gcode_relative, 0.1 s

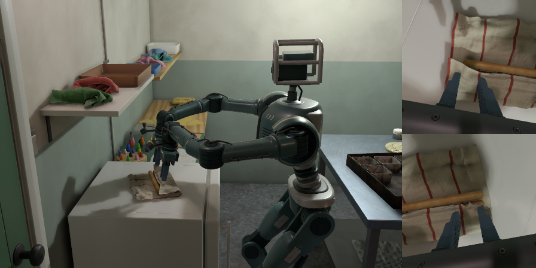R 609 -90 78, 21 7 -97, 38 -92 2, 30. L 552 81 81, 19 7 -98, 27 -96 -1, 30. Base. Camera 320 1575 773, 5 -95 -32, -100 -5 0

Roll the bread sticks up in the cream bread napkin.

T1 G91 G1 X-0.3 Y0.4 Z0.0 A0.2 B0.0 C-0.6 S29.5
T2 G91 G1 X-0.7 Y-0.4 Z-0.6 A-0.2 B-0.1 C1.0 S29.7
